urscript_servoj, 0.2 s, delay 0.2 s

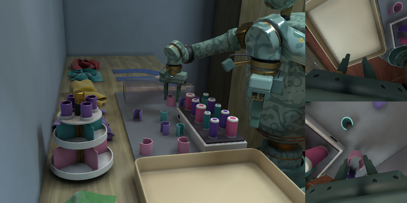R joints 71 39 -60 112 120 -134 59, 474 -182 858, 1 0 -100, 81 -59 1, 43. L joints 105 72 -73 103 149 -140 46, 464 413 1022, 1 1 -100, -63 -77 -1, 37. Torso joints 241. Base. Camera 908 1020 1331, -26 -90 -36, -96 26 4
servoj([1.2308, 0.6869, -1.0494, 1.9555, 2.0885, -2.3443, 1.0377]) # right
rq_move(156) # right
servoj([1.8274, 1.2611, -1.2656, 1.7996, 2.6019, -2.4467, 0.8114]) # left
rq_move(169) # left
set_torso([0.241])
set_base([0.000, 0.000, 0.0000])

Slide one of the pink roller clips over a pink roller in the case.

servoj([1.5552, 0.6424, -1.2138, 2.0143, 2.3563, -2.3324, 1.5333]) # right
rq_move(180) # right
set_base([0.000, 0.000, 0.0004])
